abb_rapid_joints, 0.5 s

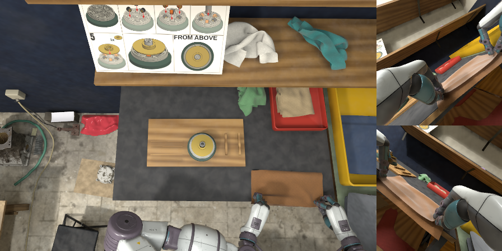R joints 88 70 -109 138 -25 -53 98, 536 -173 30, 44 16 -89, 84 29 46, 0, tips 20 51 153, 33 62 155, 6 64 154. L joints 74 53 -104 140 -36 -83 96, 501 84 30, 57 -9 -82, -81 13 -57, 0, tips 20 -50 154, 30 -64 155, 6 -61 155. Torso joints 452. Base. Camera 458 383 1209, 25 5 -97, 19 -98 0
T_ROB_R: MoveAbsJ [88.3,70.1,-109.2,137.7,-25.5,-53.0,98.1], vmax, fine, tool0;
T_ROB_R: g_MoveTo 0.0;
T_ROB_R: Set_thumb [20.3,51.0,153.2];
T_ROB_R: Set_index [33.4,61.8,154.7];
T_ROB_R: Set_middle [6.1,63.9,153.6];
T_ROB_L: MoveAbsJ [73.5,53.0,-103.5,140.0,-35.9,-83.2,96.0], vmax, fine, tool0;
T_ROB_L: g_MoveTo 0.0;
T_ROB_L: Set_thumb [20.2,-50.3,153.5];
T_ROB_L: Set_index [30.0,-63.5,155.2];
T_ROB_L: Set_middle [6.2,-61.5,154.7];
Set_torso [451.9];
Set_base [0.0,0.0,0.0];

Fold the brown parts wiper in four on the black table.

T_ROB_R: MoveAbsJ [87.3,70.5,-109.4,138.1,-26.7,-53.4,98.4], vmax, fine, tool0;
T_ROB_R: Set_thumb [23.7,73.1,144.5];
T_ROB_R: Set_index [29.1,46.3,147.9];
T_ROB_R: Set_middle [5.9,58.4,150.5];
T_ROB_L: MoveAbsJ [73.6,52.9,-104.6,140.4,-36.7,-84.1,96.3], vmax, fine, tool0;
T_ROB_L: Set_thumb [23.9,-73.1,145.2];
T_ROB_L: Set_index [29.1,-46.6,148.5];
T_ROB_L: Set_middle [6.7,-54.7,151.1];
Set_base [0.1,0.0,0.0];
